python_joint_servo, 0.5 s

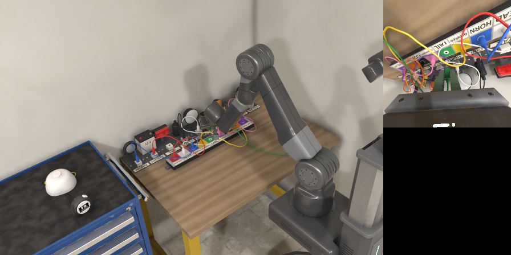R joints -10 45 102 -92 20 119, 658 24 112, 56 -26 -78, 41 91 -1, 13. Torso joints 465. Base. Camera -547 872 1205, 68 -42 -59, -58 -81 -9
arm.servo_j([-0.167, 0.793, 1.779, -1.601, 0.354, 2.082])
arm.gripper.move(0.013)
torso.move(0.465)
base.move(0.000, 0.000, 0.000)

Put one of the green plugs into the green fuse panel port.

arm.servo_j([-0.069, 0.883, 1.787, -2.242, 0.363, 2.593])
arm.gripper.move(0.000)
